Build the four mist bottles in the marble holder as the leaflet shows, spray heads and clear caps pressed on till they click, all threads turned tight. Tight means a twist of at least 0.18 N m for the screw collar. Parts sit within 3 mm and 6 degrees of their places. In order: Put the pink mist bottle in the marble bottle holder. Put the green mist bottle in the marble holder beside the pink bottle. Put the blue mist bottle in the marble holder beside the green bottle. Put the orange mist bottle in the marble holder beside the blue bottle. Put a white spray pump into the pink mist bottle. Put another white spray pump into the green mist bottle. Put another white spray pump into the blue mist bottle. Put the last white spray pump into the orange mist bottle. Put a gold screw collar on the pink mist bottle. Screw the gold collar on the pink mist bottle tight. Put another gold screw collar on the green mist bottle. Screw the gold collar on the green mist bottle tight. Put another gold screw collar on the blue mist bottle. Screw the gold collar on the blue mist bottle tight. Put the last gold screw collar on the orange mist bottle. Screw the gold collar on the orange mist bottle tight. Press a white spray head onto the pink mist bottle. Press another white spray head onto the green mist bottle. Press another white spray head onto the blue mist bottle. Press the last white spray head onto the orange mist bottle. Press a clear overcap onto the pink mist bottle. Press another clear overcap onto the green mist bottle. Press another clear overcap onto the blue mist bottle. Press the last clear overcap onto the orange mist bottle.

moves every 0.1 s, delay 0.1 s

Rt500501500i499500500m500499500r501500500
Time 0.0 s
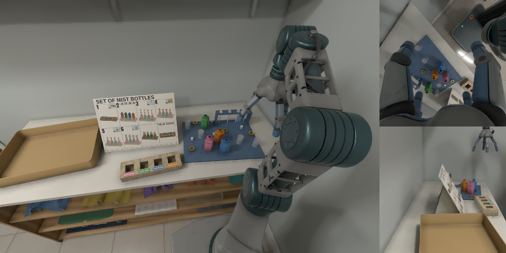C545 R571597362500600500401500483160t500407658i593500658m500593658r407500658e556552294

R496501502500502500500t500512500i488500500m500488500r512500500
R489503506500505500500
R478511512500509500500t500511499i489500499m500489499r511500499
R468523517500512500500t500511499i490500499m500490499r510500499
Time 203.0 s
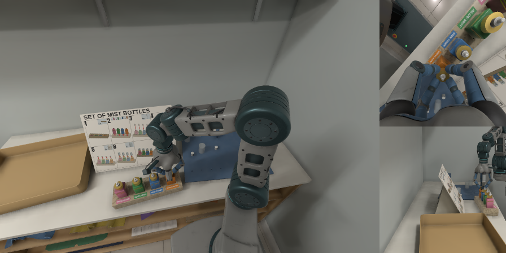C545 R478651334500600500492500600024t500479657i521500657m500522657r478500657e537553309

R500502501500555500500m498479489
R500502501500556500500m498479489e502503501
R500502500500556500500m498479489
R500502500500556500500m498479489
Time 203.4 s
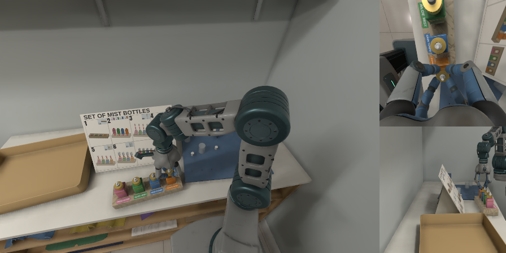C545 R478651334500600500574500567024t500479657i521500657m500522657r478500657e537553309

R499502501500556500500m498479489
R500502501501556500500m498479489
R500502500501552500500m498478489
R500502500500533500500m498478489r521500489
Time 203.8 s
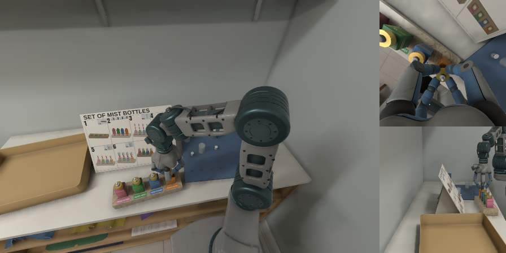C545 R478651334500600500600500493024t500479657i521500657m500522657r478500657e537553309

Rm498478489
Rm498478489
Rm498478489
R500500500500500500500m498478489
Rm498478489
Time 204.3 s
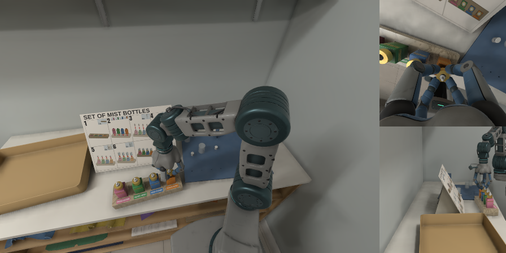C545 R478651334500600500598500482024t500479657i521500657m500522657r478500657e537553309

Rm498478489
Rm498478489
Rt500510495i484500492m498481490r518500490
Rt500504498i493500497m499492496r508500496
Rt500499500i501500500m500501500r499500500
Rt500497500i503500500m500503500r497500500
Rt500495500i504500500m500504500r496500500
Ri504500500m500504500r496500500
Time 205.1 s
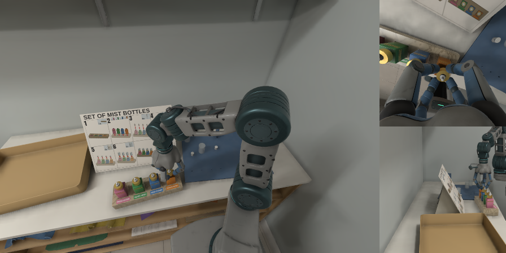C545 R478651334500600500598500482031t500476657i524500657m500526657r475500657e537553309

Rt500497500r498500500
Rt500498500i503500500m500501500
R500500500500499500500r499500500
R500501500500481500500
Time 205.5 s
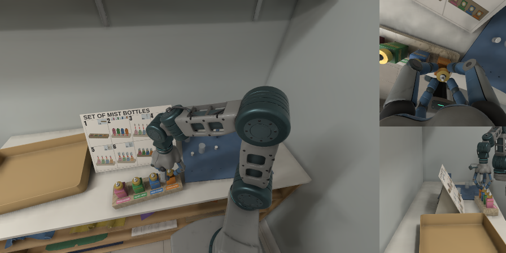C545 R478651334500600500598500483037t500472657i528500657m500528657r473500657e537553309

R500501500500459500500
R500501500500447500500t500499500
R500500500500444500500
R500500500500443500500
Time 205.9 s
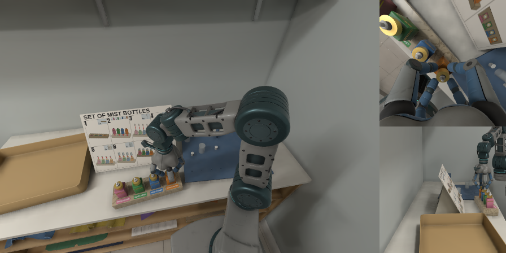C545 R478651334500600500587500550037t500472657i528500657m500528657r472500657e537553309

R500500500500443500500
R500500500500444500500
R500499500500444500500
R500499500499444500500
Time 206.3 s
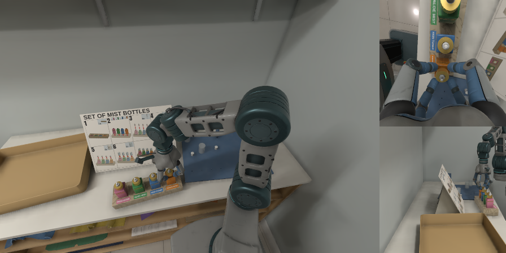C545 R478651334500600500521500598038t500471657i528500657m500528657r472500657e537553309

R500500500499443500500
R500500500500443500500
R500500500500444500500
R500500500500444500500
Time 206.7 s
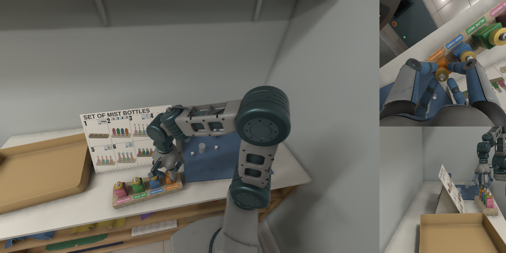C545 R478651334500600500442500581038t500471657i528500657m500528657r472500657e537553309

R500500500500444500500
R500500500500444500500
R500500500500444500500
R500500500500443500500
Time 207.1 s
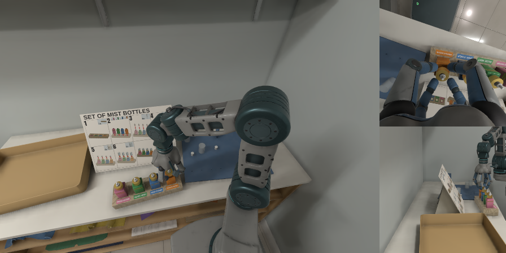C545 R478651334500600500401500512038t500471657i528500657m500528657r472500657e537553309

R500500500500443500500
R500500500500444500500
R500500500500444500500
R500499500501444500500
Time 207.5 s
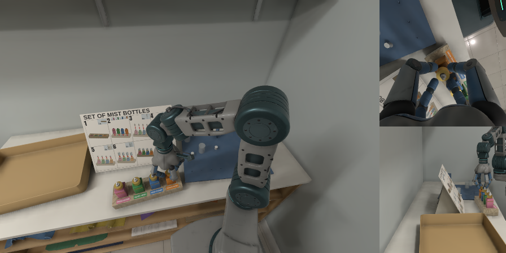C545 R478651334500600499424500435038t500471657i528500657m500528657r472500657e537553309

R500499500501444500500
R500500500500443500500
R500500500500443500500
R500500500500444500500
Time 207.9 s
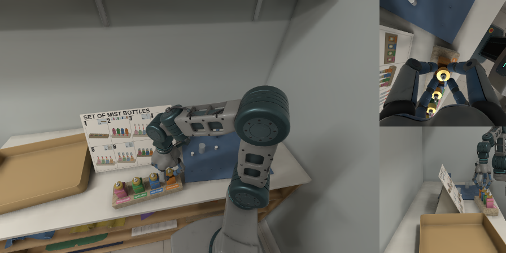C545 R478651334500600500498500400038t500471657i528500657m500528657r472500657e537553309

R500500500500444500500
R500500500500444500500
R500500500500445500500
R500500500500462500500
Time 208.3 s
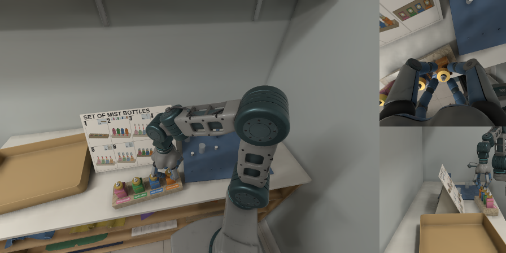C545 R478651334500600500572500430038t500471657i528500657m500528657r472500657e537553309

R500500500500484500500
hold
hold
Rt500503500i497500500m500497500r502500500
Rt500511500i489500500m500489500r511500500
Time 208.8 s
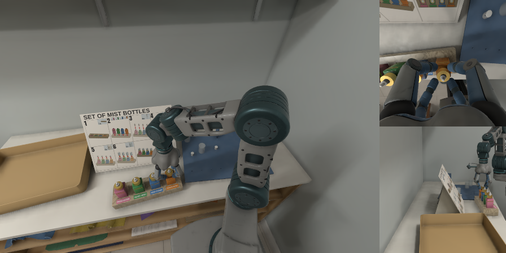C545 R478651334500600500581500441037t500471657i528500657m500528657r472500657e537553309

Rt500511500
Rt500502499i496500498m500495498r504500499
R500500500t500504497i490500495m500489494r509500495
Rt500510494i483500491m500482490r516500491
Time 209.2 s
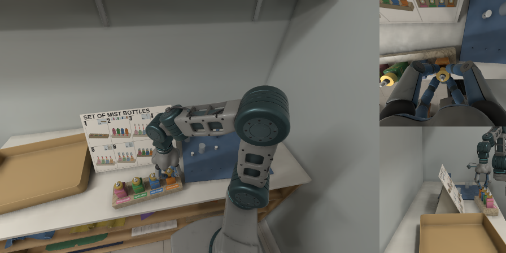C545 R478651334500600500581500441026t500477657i522500657m500522657r477500657e537553309

R500500500500501500500t500512494i482500490m500481490r518500490
R500500500500518500500r517500491
R500500500500539500500t500510495
R500500500500550500500i483500491
